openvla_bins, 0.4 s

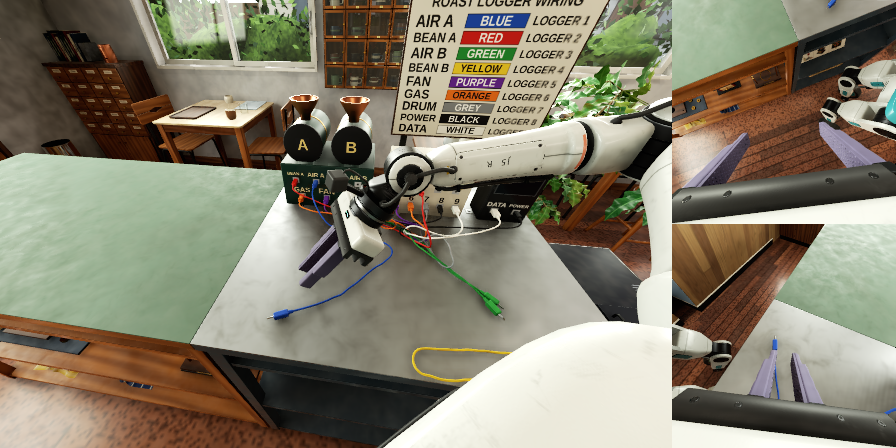R -55 95 452, -61 67 43, -16 -64 76, 26. L -468 247 143, 10 58 81, 93 23 -28, 128. Base. Head -29 40. Camera 1302, 0 -77 -64

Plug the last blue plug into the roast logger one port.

128 146 132 128 107 111 51 128 128 128 128 128 128 255 128 128 128 128 128
